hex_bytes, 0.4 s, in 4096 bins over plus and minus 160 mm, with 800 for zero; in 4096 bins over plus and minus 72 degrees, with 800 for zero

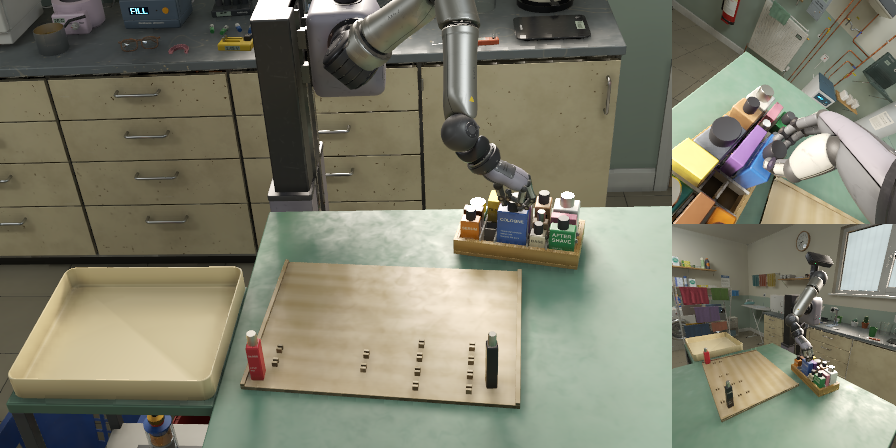R 265 973 1440, 5 98 20, 94 2 -33, 19, tips 13 24 105, 20 56 105, 5 56 105, -8 35 51. Base. Camera 1102, -5 57 82, 100 8 0

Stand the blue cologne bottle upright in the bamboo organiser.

7D37FA8C6800800800F00800800800800800800800800800800800800800800800
